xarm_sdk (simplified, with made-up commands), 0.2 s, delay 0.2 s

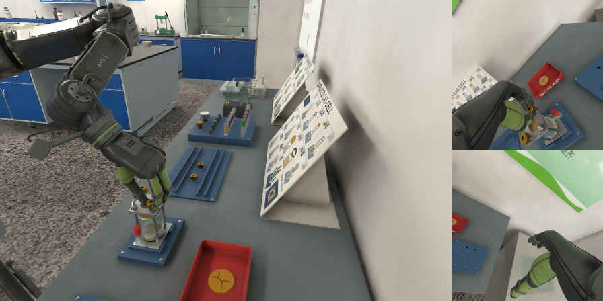R 502 -148 423, 0 0 -100, 100 0 0, 96, tips 15 -12 123, 21 106 124, 4 106 125, -13 107 122, -28 104 102. L 482 243 135, 6 12 -99, -98 -17 -8, 10, tips 16 -34 124, 24 -60 126, 6 -57 125, -10 -41 58, -22 -41 52. Base. Camera 787 -55 467, -38 79 -48, 90 44 1
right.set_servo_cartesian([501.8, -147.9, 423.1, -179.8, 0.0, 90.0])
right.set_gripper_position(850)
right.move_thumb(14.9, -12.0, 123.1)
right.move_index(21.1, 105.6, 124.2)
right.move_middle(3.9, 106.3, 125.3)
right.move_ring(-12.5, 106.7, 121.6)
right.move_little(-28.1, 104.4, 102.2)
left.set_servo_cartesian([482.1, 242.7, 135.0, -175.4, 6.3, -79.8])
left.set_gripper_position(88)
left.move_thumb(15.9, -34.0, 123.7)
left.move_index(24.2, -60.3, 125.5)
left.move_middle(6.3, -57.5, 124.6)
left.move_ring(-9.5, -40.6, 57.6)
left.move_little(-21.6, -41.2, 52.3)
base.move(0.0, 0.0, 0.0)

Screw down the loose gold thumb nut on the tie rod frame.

right.set_servo_cartesian([501.6, -147.8, 423.2, -179.8, -0.1, 90.0])
left.set_servo_cartesian([480.9, 244.5, 134.5, -175.5, 6.0, -118.5])
left.set_gripper_position(0)
left.move_thumb(16.6, -48.1, 118.8)
left.move_index(22.3, -51.8, 122.6)
left.move_middle(5.9, -52.6, 122.4)
left.move_ring(-10.5, -41.8, 56.4)
left.move_little(-21.6, -42.4, 51.2)
base.move(0.0, -0.1, 0.0)
